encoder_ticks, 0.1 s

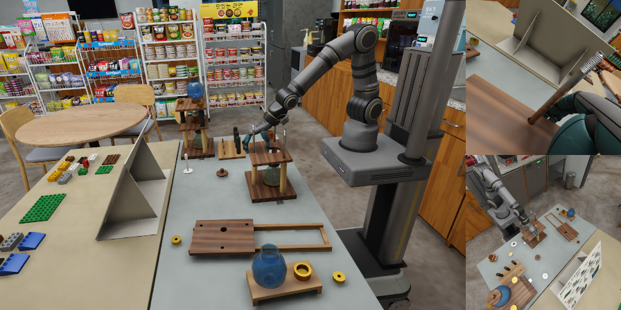R joints -21 8 -14 124 -14 11 36, 491 62 156, 3 16 -99, 98 -21 -1, 62, tips 13 2 104, 18 75 105, 3 79 105. Torso joints 505. Base. Camera 650 969 615, -6 -89 -46, -99 10 -5
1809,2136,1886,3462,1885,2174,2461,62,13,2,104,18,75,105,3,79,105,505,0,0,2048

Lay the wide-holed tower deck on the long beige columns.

1807,2147,1883,3465,1882,2162,2467,47,14,35,100,17,55,104,3,69,105,505,0,0,2048
